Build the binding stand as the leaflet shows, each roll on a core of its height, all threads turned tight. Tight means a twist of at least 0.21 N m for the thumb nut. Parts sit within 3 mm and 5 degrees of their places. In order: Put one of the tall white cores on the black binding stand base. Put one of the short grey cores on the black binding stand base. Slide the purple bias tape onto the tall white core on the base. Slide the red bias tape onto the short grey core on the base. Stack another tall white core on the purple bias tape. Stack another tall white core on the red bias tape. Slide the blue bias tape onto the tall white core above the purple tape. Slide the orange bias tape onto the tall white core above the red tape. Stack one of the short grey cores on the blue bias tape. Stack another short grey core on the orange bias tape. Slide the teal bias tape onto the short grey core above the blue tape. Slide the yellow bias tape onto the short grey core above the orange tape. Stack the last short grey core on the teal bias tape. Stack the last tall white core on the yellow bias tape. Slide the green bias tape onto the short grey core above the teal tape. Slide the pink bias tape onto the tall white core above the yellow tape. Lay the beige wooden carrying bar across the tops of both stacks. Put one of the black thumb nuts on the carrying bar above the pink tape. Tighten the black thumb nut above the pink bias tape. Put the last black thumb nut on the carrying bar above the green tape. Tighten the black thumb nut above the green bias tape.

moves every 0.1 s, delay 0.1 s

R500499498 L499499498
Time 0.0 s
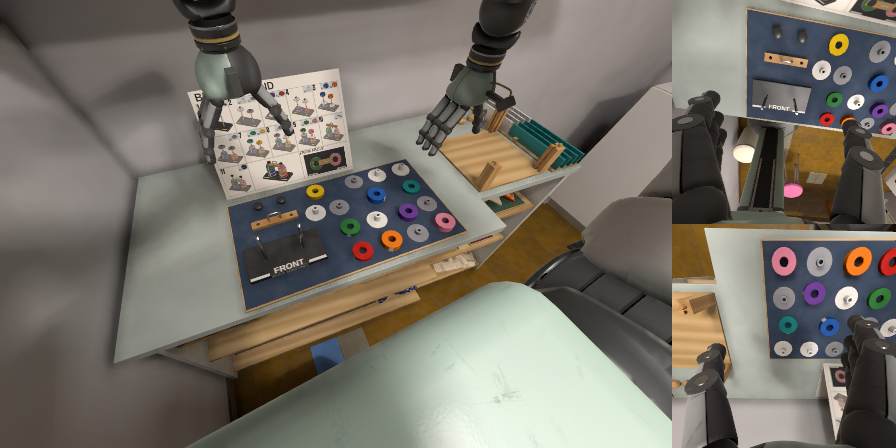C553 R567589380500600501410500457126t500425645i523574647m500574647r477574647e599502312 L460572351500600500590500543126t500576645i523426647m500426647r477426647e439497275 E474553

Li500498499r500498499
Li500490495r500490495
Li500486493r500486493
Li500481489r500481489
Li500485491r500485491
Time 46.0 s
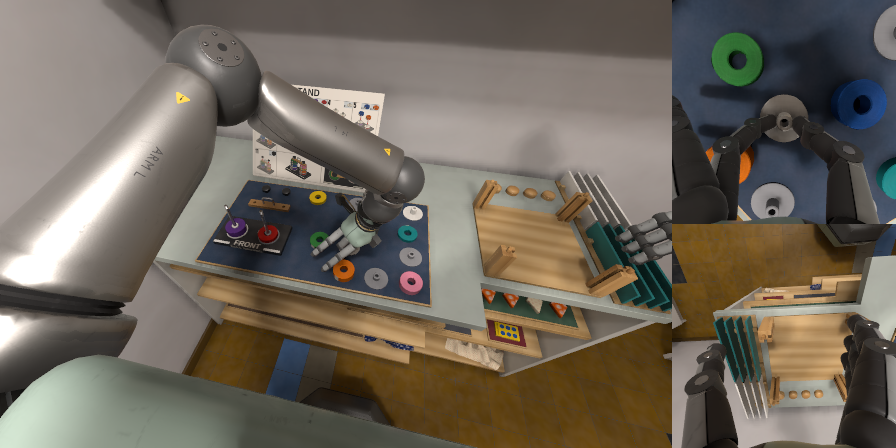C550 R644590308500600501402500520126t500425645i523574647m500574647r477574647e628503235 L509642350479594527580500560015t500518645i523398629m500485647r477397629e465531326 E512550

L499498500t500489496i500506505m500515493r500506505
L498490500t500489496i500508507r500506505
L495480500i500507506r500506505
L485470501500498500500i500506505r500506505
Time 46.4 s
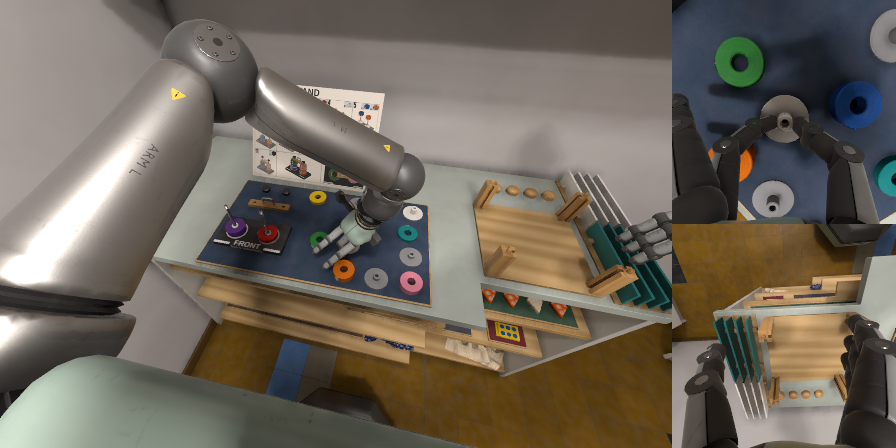C550 R644590308500600501402500520126t500425645i523574647m500574647r477574647e628503235 L509639350479594527580500560013t500517644i523404635m500487646r477403634e464530326 E512550

L475464502500496499500i500506504r500507505e478469494
L467463503500494499500r500507504e475463490
L464465504500493500500i500503502r500506504e471471491
L462467505500492500500i500505503r500506504e468479492
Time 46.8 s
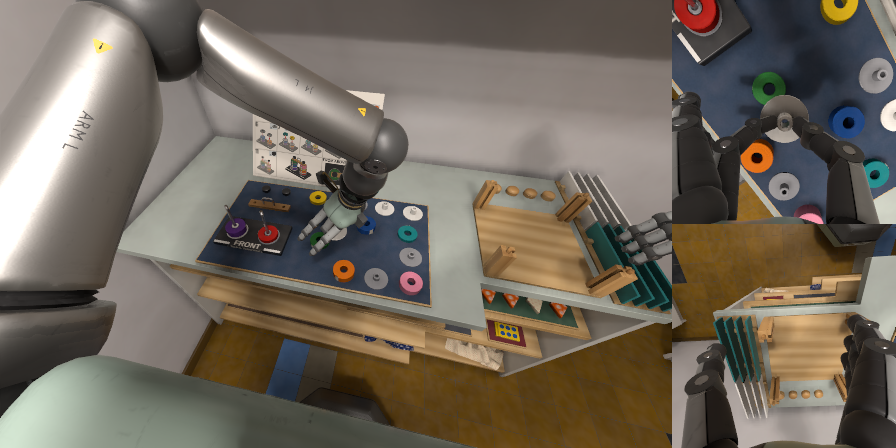C550 R644590308500600501402500520126t500425645i523574647m500574647r477574647e628503235 L498624351478594526575499566013t500517644i523411640m500487646r477412640e454517324 E512550

L460470506500492500500r500506503
L456476507500493500500r500503501
L453483506499493501500
L451490506499492501500i500502501r500503501
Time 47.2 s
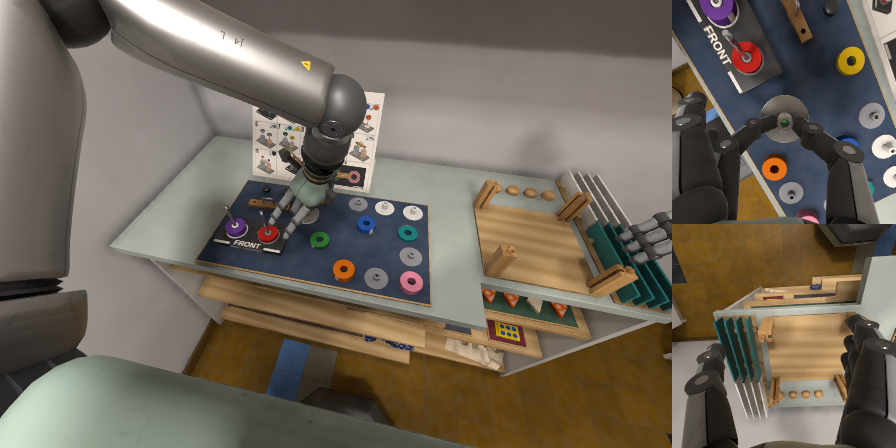C550 R644590308500600501402500520126t500425645i523574647m500574647r477574647e628503235 L479613354475594524568499574013t500517644i523415642m500487646r477418643e438508320 E512550

L450494507500492500500e464498493
L450498507500493500500i500502501r500505502e464500492
L450499507500493500500e465503491
L450500507500493500500
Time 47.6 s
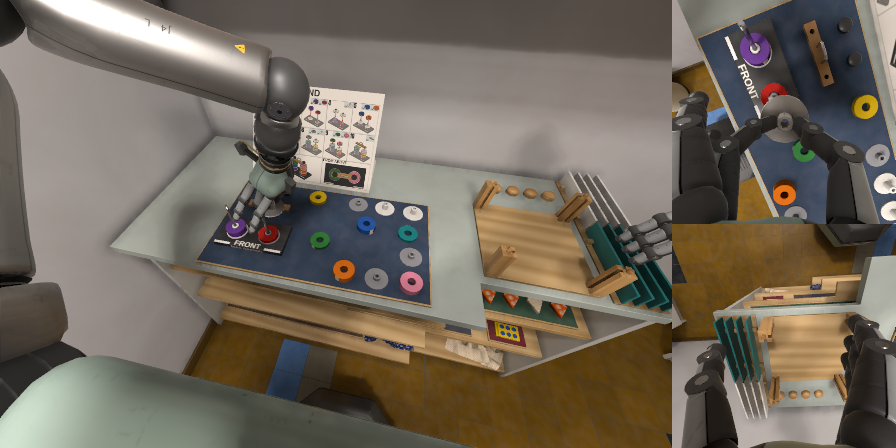C550 R644590308500600501402500520126t500425645i523574647m500574647r477574647e628503235 L458611357473594520559500581013t500517644i523417643m500487646r477421644e421507316 E512550

L451499507500493500500i500502501
L454500506500493500500
L459500506501494501500
L468499504501495501500
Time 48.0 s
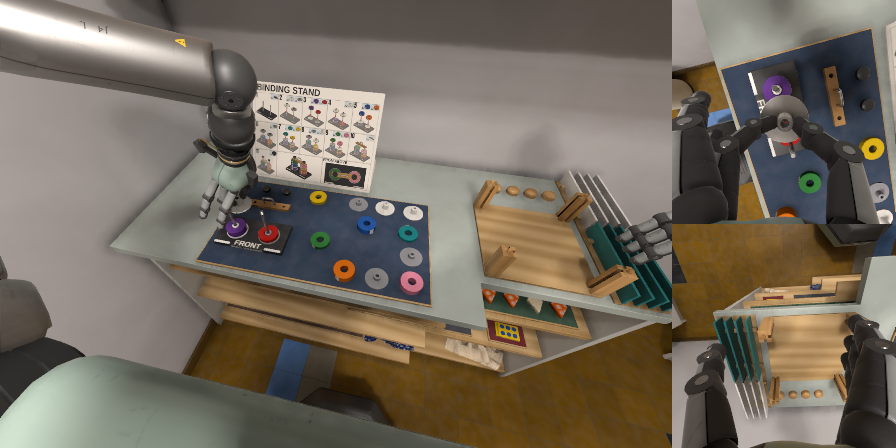C550 R644590308500600501402500520126t500425645i523574647m500574647r477574647e629503235 L437611361471594517550500587013t500517644i523418644m500487646r477422645e405510311 E512550

L479499502500497500500e492501495
L490499501
hold
hold
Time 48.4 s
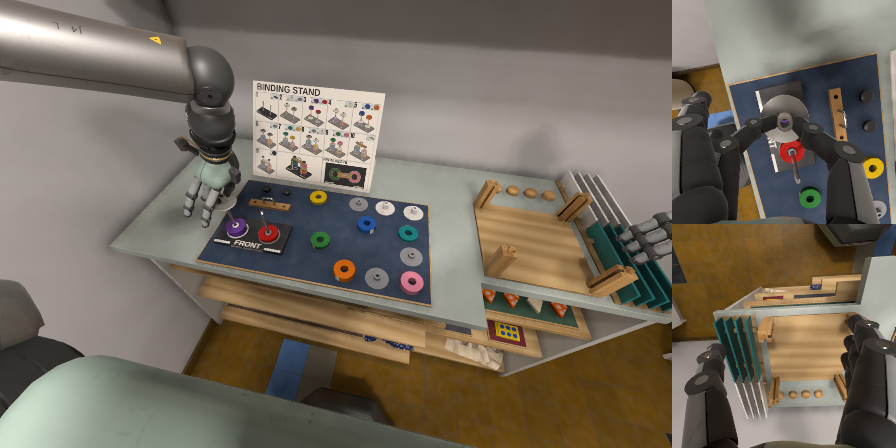C550 R644590308500600501402500520126t500425645i523574647m500574647r477574647e629503235 L430611362470594516547500588013t500517644i523418644m500487646r477422645e400511308 E512550

hold
L499503498
L500507498
L500509498
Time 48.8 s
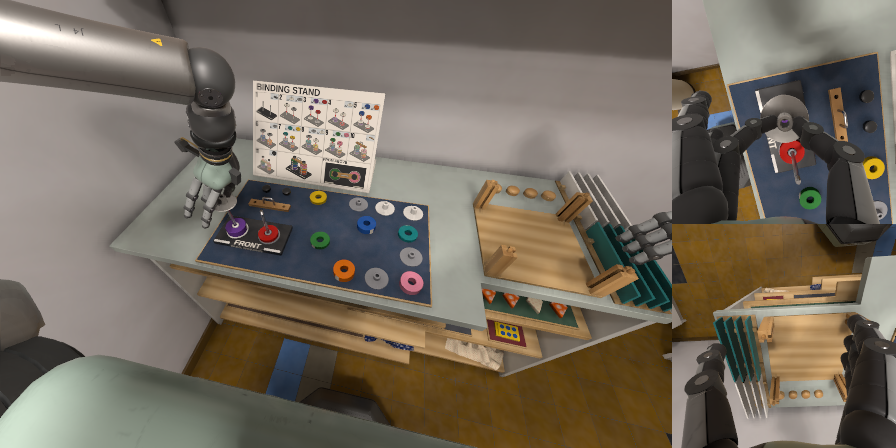C550 R644590308500600501402500520126t500425645i523574647m500574647r477574647e628503235 L430612362470594516547500588013t500517644i523418644m500487646r477422645e400511308 E512550

L500511499
L499520499
L499529499
L499534499
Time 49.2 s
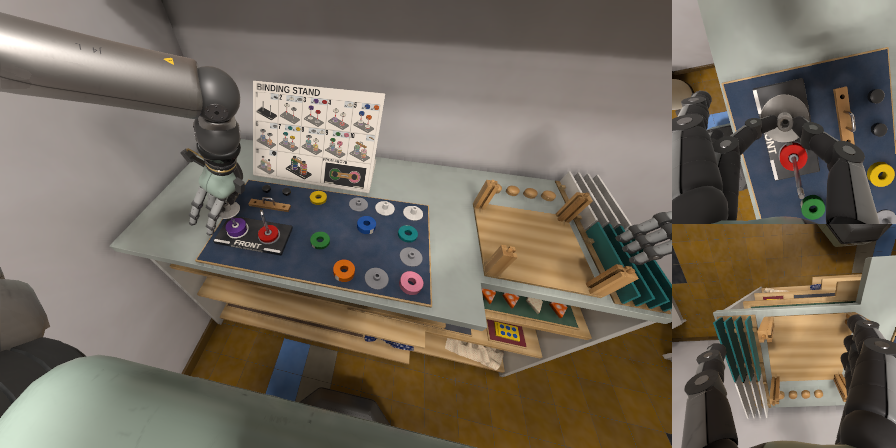C550 R644590308500600501402500520126t500425645i523574647m500574647r477574647e628503235 L430619362470594516547500588013t500517644i523418644m500487646r477422645e400514311 E512550

L500534499
L500526499e502521511
L500516499e499517507
L499507499e499509503
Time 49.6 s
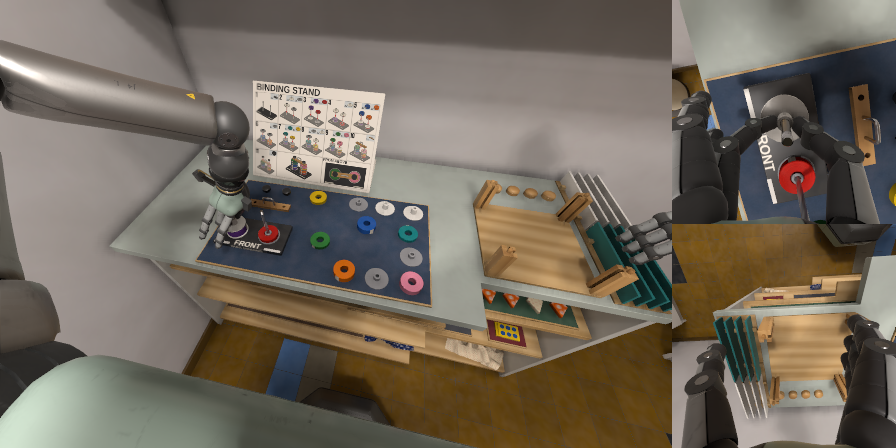C550 R644590308500600501402500520126t500425645i523574647m500574647r477574647e629503235 L430632361470594516547500588013t500517644i523418644m500487646r477422645e401523315 E512550

hold
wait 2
Lt500493497i500501500m500511496
L499500499t500498499m500504499
Lt500501500i500499500m500499500
